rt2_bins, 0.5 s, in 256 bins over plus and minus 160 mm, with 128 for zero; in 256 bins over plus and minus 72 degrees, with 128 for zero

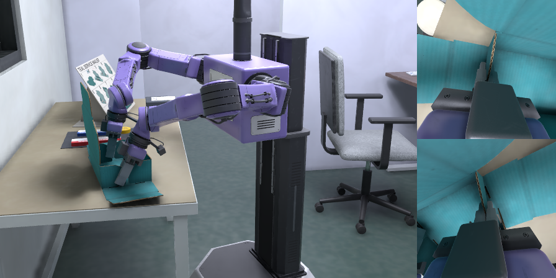R 502 -109 38, 23 -6 -97, -26 -96 0, 6. L 515 108 24, 49 -1 -87, -1 -100 0, 6. Base. Camera 758 1451 585, -35 -88 -31, -93 38 -2

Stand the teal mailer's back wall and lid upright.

0 128 129 166 128 128 128 198 128 128 128 128 128 128 251 128 128 128
